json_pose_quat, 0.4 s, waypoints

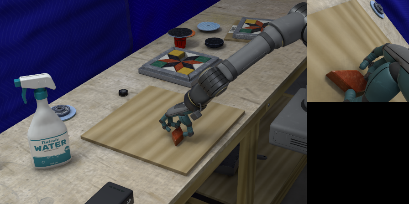R 350 455 27, 0 0 -100, 100 1 0, 26, tips 13 13 90, 13 66 92, 5 36 62. Base. Camera -273 1466 802, 50 -72 -49, -83 -55 -4
{"arm": {"position": [0.350, 0.455, 0.027], "rotation": [0.002, -0.702, -0.712, 0.001], "gripper": 0.026, "thumb": [0.013, 0.013, 0.090], "index": [0.013, 0.066, 0.092], "middle": [0.005, 0.036, 0.062]}, "base": [0.000, 0.000, 0.000]}

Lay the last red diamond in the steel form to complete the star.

{"arm": {"gripper": 0.020, "thumb": [0.013, 0.017, 0.090], "index": [0.013, 0.061, 0.092]}}
